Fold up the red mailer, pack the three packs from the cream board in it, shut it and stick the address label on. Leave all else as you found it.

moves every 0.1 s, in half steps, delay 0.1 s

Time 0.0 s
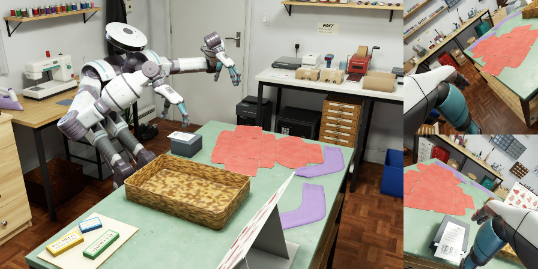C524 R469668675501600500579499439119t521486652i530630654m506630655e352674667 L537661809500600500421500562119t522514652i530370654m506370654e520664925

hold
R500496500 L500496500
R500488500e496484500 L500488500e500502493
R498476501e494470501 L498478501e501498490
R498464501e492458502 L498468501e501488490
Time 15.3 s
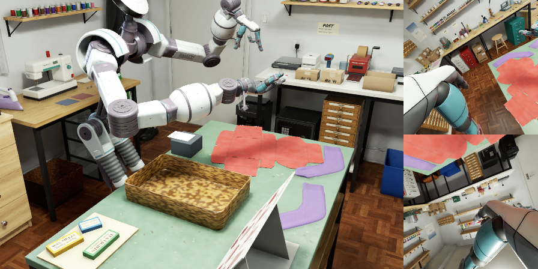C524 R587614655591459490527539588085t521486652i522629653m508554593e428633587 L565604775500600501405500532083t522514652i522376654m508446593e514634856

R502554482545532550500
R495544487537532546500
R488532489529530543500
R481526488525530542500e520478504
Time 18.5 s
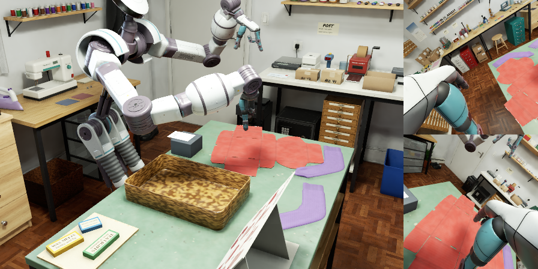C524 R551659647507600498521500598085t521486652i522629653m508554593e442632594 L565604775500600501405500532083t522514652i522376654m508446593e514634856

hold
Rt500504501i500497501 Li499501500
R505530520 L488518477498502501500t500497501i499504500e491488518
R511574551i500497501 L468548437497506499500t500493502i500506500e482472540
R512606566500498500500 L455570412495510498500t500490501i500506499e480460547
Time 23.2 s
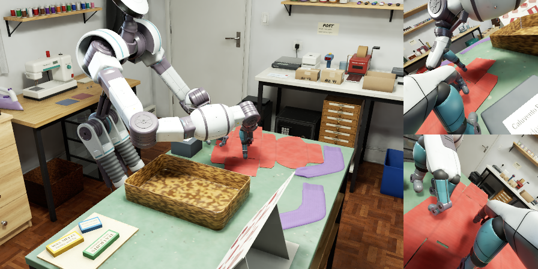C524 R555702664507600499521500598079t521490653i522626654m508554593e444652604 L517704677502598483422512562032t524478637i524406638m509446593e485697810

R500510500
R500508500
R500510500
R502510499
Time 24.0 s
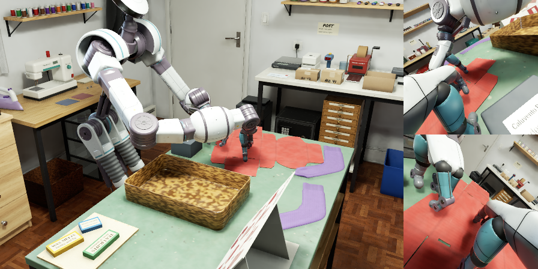C524 R555705664507600499521500598080t521490653i522626654m508554593e444653605 L517704677502598483422512562032t524478637i524406638m509446593e485697810

hold
hold
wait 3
L503502501
L503504501
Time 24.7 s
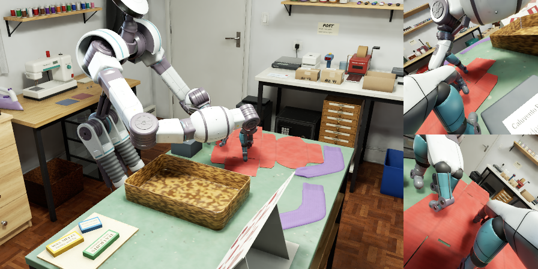C524 R555705664507600499521500598080t521490653i522626654m508554593e444653605 L517704677502598483422512562032t524478637i524406638m509446593e485697810

L505508502
L505508502
Ri500499500 L506508504
Rt500500499i500497500 L503506503
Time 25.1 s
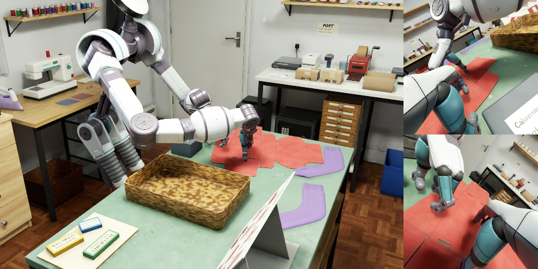C524 R555705664507600499521500598080t521490653i522626654m508554593e444653605 L518705677502598483422512562032t524478637i524406638m509446593e485697811

Ri500496501 L503508503
Rt500501499i500496501 L503508501
Rt500500501i500495502 L502510499
Ri500494502 L499510498
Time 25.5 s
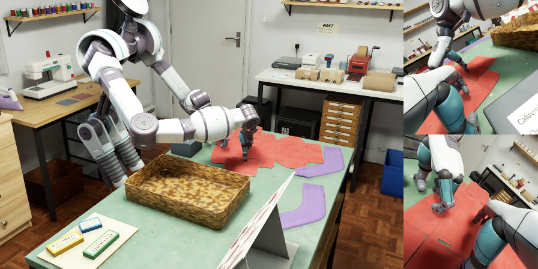C524 R555705664507600499521500598078t521490652i521623654m508554593e444653605 L519707678502598483422512562032t524478637i524406638m509446593e484697812

Ri500493502 L500510500
L500510500
Ri501495501 L500510500
L500512500
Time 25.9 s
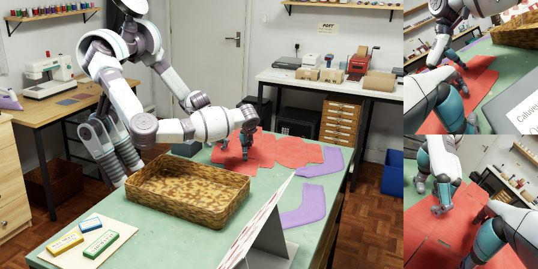C524 R555705664507600499521500598077t521490653i521619656m508554593e444653605 L519709678502598483422512562032t524478637i524406638m509446593e483698812

Ri501497500 L502510499
R500502500500500500500 L502500499
hold
hold
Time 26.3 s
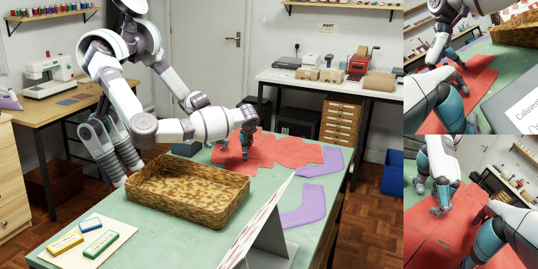C524 R555705665507600499521499598076t521490653i522618655m508554593e443654605 L519709678502599483422512562032t524478636i524406638m509446593e483698812

Ri501498501 L500500500
Ri500497501
Ri501496501 Lt499500500
R504502501
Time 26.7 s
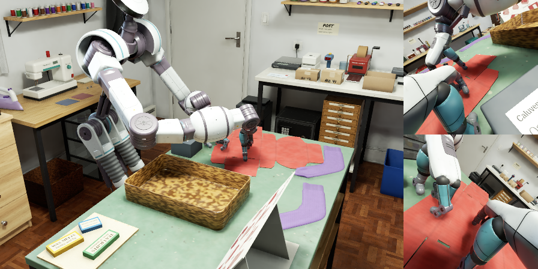C524 R555705665507600500521499598076t521490653i522617656m508554593e443654605 L519709678502598483422512562032t524478637i524406638m509446593e483698812

R509502501498500501500
R511508502496500501500i500497500 L502502499
R508518504 L504504501
R503530503i498498500 L514504497
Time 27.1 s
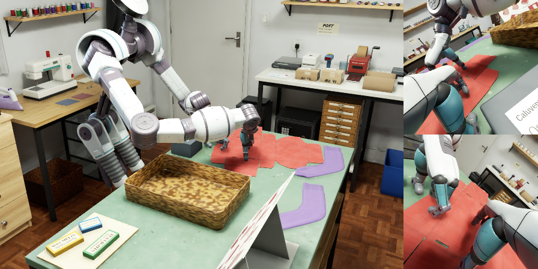C524 R556704665507600499521499598075t521490653i524616656m508554593e445653606 L519709678502598483422512562032t523478636i524406638m509446593e483698812

R498544501 L530504494
R497550499 L533504493
R500550500t501500500 L524504496t500500501
Ri500499500 L516506497500498500500t500499500
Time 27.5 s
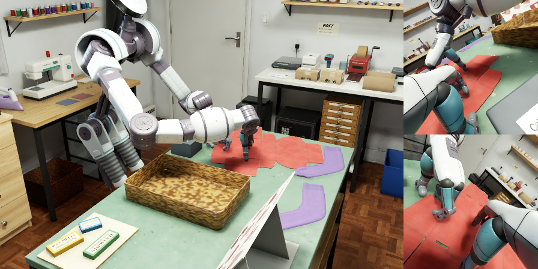C524 R555705665508600502520497598074t520490653i521614656m508554593e444654606 L522709677502599483422512562033t524479637i524406638m509446593e484697811

Ri501499501
Rt504501501i502500501 Lt498498500
Rt504502501 L511506496t497498499
R500550500 L513506495t497497499
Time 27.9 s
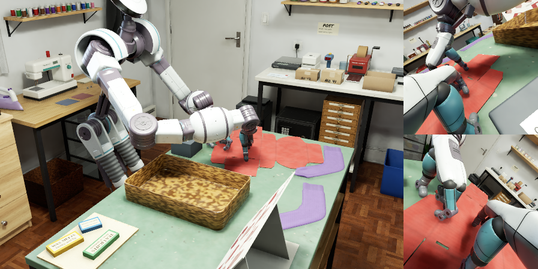C524 R555705666509600502520496598074t519489652i520613657m508554593e444655606 L522709678502599483422512561034t526480637i524406638m509446593e484697811

R496548499t504502501i502502500 L518504496t497497499
R494548500t505501501i503503500 L520498495
R496548501t507501501i504504499 L520490495t496496499
Ri504504499 L521476495t495495498
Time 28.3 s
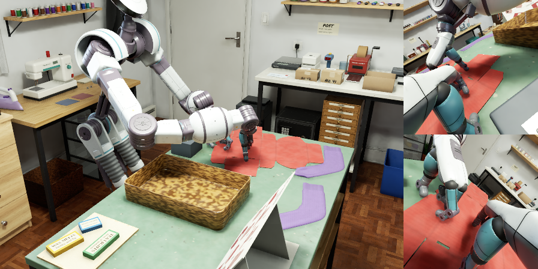C524 R555705665509600501521497598073t518490653i520614657m508554593e443655605 L523709678501599483422511561035t526481638i524406638m509446593e485697811

Rt509500501i505505499 L525462493t494493497
Ri505505500 L532456493t494492496
Rt510500501 L536458494t493491495
Ri506504500 L513478502t493490495e517488500
